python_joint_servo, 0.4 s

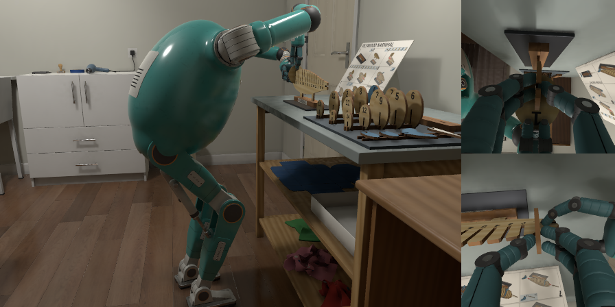R joints 136 21 -73 61 103 -95 -5, 524 131 964, 2 9 -100, 24 97 9, 6, tips 0 -11 145, 12 12 147, -12 12 146. L joints 104 79 -79 84 -20 71 -3, 531 160 905, -20 -86 -47, 97 -23 1, 0, tips 0 9 145, 12 -8 146, -12 -8 146. Torso joints 346. Base. Camera -441 -1494 1017, 35 90 -24, 93 -37 -1
right.servo_j([2.378, 0.371, -1.281, 1.065, 1.803, -1.649, -0.087])
right.gripper.move(0.006)
right.move_thumb(0.000, -0.011, 0.145)
right.move_index(0.012, 0.012, 0.147)
right.move_middle(-0.012, 0.012, 0.146)
left.servo_j([1.811, 1.372, -1.380, 1.467, -0.343, 1.245, -0.044])
left.gripper.move(0.000)
left.move_thumb(0.000, 0.009, 0.145)
left.move_index(0.012, -0.008, 0.146)
left.move_middle(-0.012, -0.008, 0.146)
torso.move(0.346)
base.move(0.000, 0.000, 0.000)

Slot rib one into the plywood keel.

right.servo_j([2.388, 0.397, -1.247, 1.083, 1.808, -1.640, -0.091])
right.gripper.move(0.015)
right.move_thumb(0.000, -0.016, 0.145)
right.move_index(0.012, 0.016, 0.147)
right.move_middle(-0.012, 0.015, 0.146)
left.servo_j([1.811, 1.374, -1.380, 1.467, -0.344, 1.244, -0.044])
left.move_thumb(0.000, -0.011, 0.134)
left.move_index(0.012, 0.008, 0.139)
left.move_middle(-0.012, 0.008, 0.139)
